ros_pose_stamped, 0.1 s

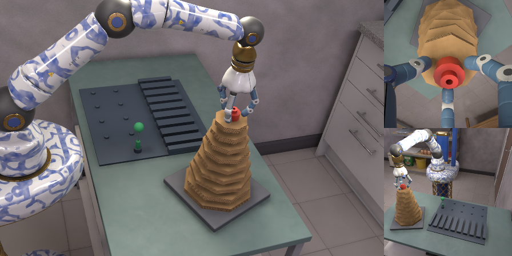R 632 -89 324, 1 0 -100, 24 -97 0, 50, tips 0 -33 146, 28 16 147, -29 16 147. Base. Camera 43 -947 1091, 37 68 -63, 91 -39 11
pose: {position: {x: 0.6320, y: -0.0886, z: 0.3237}, orientation: {x: -0.993, y: -0.120, z: -0.004, w: 0.000}}
gripper: {position: 0.0496}
thumb: {thumb_x: 0.0000, thumb_y: -0.0327, thumb_z: 0.1464}
index: {index_x: 0.0284, index_y: 0.0164, index_z: 0.1465}
middle: {middle_x: -0.0287, middle_y: 0.0162, middle_z: 0.1467}
base: {forward: 0.0000, left: 0.0000, turn_left: 0.000}

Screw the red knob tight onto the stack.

pose: {position: {x: 0.6309, y: -0.0888, z: 0.3239}, orientation: {x: -0.937, y: -0.349, z: -0.004, w: 0.001}}
gripper: {position: 0.0499}
thumb: {thumb_x: 0.0000, thumb_y: -0.0328, thumb_z: 0.1464}
index: {index_x: 0.0288, index_y: 0.0159, index_z: 0.1466}
middle: {middle_x: -0.0284, middle_y: 0.0161, middle_z: 0.1467}
base: {forward: 0.0000, left: -0.0001, turn_left: 0.000}
